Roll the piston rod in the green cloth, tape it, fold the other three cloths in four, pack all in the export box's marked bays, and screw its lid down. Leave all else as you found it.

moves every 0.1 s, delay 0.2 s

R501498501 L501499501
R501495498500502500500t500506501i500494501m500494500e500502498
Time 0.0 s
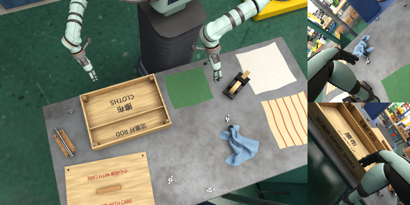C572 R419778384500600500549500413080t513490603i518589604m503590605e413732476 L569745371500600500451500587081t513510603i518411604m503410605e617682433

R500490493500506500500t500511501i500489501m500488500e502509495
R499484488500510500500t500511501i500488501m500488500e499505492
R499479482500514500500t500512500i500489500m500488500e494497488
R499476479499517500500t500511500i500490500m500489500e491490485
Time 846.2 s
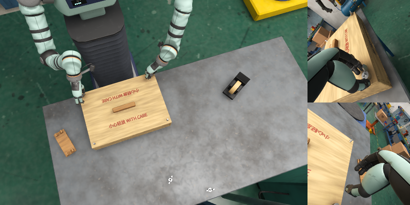C572 R416761344499600500495500400034t513516604i518563605m503563605e368763397 L499782384500600500585500553021t513478604i518444605m504444605e529678434

L499499501500513500500e502508499
L499499501500513500500
L499499501500513500500t499500501e500508497
L499499501500514500500
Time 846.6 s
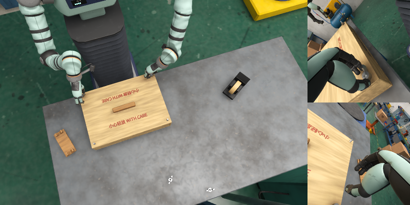C572 R416761344499600500495500400034t513516604i518563605m503563605e368763397 L499782384500600500594500535022t514478604i518443606m504444605e530681433

L499499502500514500500t497499500e500510496
L499499502500513500500t496499500e503512499
L499499502500513500500i501502499
L499499502499514500500t495498499e500509497
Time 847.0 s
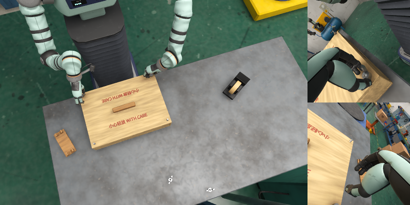C572 R416761344499600500495500400034t513516604i518563605m503563605e368763397 L499782384500600500599500513023t515479605i517443606m504444605e530684432

L499499502500514500500e501511496
L499499502500513500500t494498499i501503499e499512496
L499499502500514500500t493498499
L499498502500514500500
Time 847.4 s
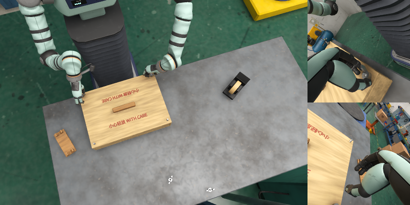C572 R416761344499600500495500400034t513516604i518563605m503563605e368763397 L499782384500600500600500493022t516478605i517442605m504444605e530688431

L498498502500514500500t492498499i502504499
L499498502500514500500t494498499i502502500
L499499502500514500500t497494499i501503500m500502500
L499499502500514500500t497490498i501505499m500503499
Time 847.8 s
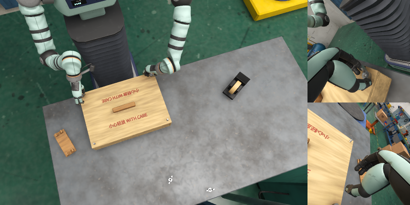C572 R416761344499600500495500400034t513516604i518563605m503563605e368763397 L499782384500600500596500473023t516479605i517442605m504444605e528689428

L499498503500515500500t497488497i501507498m500504499
L499498503500515500500t495489497m500502499
L499499503500514500500t495492498i502506499
L499498504500509500500t493494498i502505499m500499500
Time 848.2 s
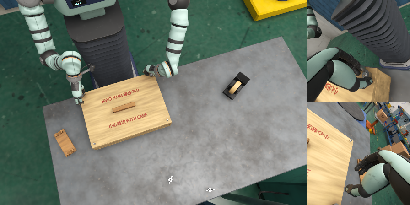C572 R416761343499600500495500400034t513516604i518563605m503563605e368763398 L498782383500600500590500457019t519476604i515442605m504447604e525690425

Lt493495499
Li502504499
Li503505499
L500499504500502500500
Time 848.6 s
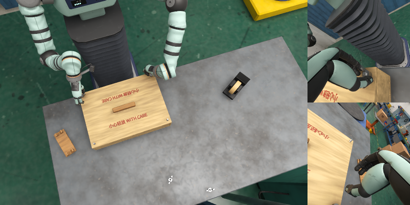C572 R416761343499600500495500400034t513516604i518563605m503563605e368763398 L498782383500600500586500449020t521477604i515442605m504447604e524691424

L500499504500505500500
L500498504500508500500
L500498504500509500500
L500499504500509500500
L500499504500509500500
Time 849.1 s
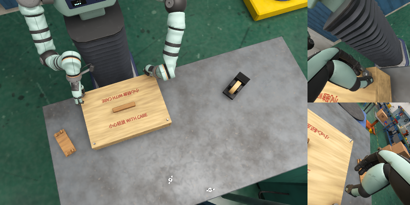C572 R416761343499600500495500400034t513516604i518563605m503563605e368763398 L498782383500600500582500442020t521477604i515442605m504447604e522691423

L500498504500509500500
hold
hold
hold
